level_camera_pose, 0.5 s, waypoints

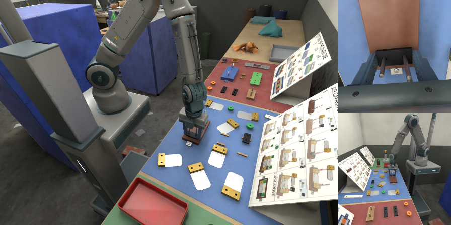R 74 555 489, 1 100 0, 87 -1 -48, 55. Base. Camera 588, -4 66 75, 100 5 0
R519639372501600500587499452055 B500500500

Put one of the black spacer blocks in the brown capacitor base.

R519640372501600500587499452043
